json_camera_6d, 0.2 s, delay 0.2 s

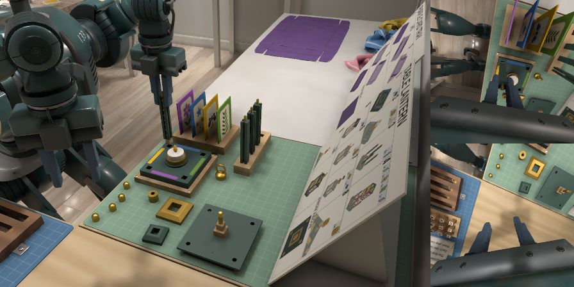R -212 48 574, 4 82 57, 98 -14 14, 45. L -118 -100 853, 3 82 57, 91 21 -36, 15. Base. Camera 563, -3 -82 -57
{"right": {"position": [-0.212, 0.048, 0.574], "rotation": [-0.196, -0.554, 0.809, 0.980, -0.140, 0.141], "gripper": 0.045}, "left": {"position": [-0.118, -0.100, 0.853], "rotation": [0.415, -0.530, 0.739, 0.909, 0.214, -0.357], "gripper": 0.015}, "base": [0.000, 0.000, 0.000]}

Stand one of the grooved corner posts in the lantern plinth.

{"right": {"position": [-0.212, 0.048, 0.574], "rotation": [-0.196, -0.554, 0.809, 0.980, -0.140, 0.141], "gripper": 0.045}, "left": {"position": [-0.117, -0.093, 0.859], "rotation": [0.415, -0.530, 0.739, 0.909, 0.214, -0.357], "gripper": 0.010}, "base": [0.000, 0.000, 0.000]}
